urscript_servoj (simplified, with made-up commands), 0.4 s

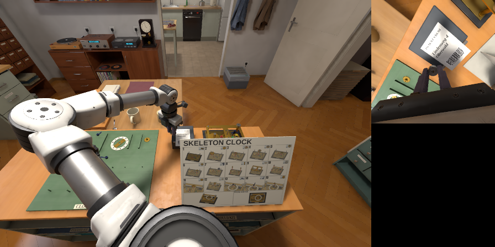R joints -57 109 105 106 76 70 -3, 730 55 121, 1 -1 -100, -65 -76 0, 22. Torso joints 669. Base. Camera 251 -2 662, 70 -2 -71, -3 -100 0
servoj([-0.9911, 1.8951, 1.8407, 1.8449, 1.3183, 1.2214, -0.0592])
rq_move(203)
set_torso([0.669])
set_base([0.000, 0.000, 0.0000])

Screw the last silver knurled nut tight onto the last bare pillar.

servoj([-0.7313, 1.8908, 1.8551, 1.7066, 1.2854, 1.2494, -0.3665])
rq_move(255)
